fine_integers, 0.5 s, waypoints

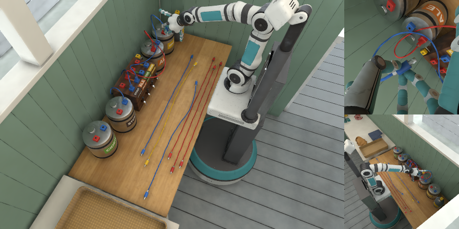R 564 -149 392, 69 -20 -70, 27 96 -2, 11, tips 0 -14 145, 112 -36 129, 6 11 145, -5 12 145, -101 -33 139. Base. Camera 66 958 1395, 20 -47 -86, -92 -38 0
56390,-14898,39172,3062,23292,-1528,1063,0,-1445,14458,11161,-3593,12933,591,1118,14465,-527,1172,14549,-10062,-3315,13940,0,0,0

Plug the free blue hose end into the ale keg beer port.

62187,-19649,34303,2275,19924,-2070,1977,0,1765,11850,11108,-3648,12920,-892,-1441,12245,995,-1565,12121,-10193,-3373,13854,1,-18,1
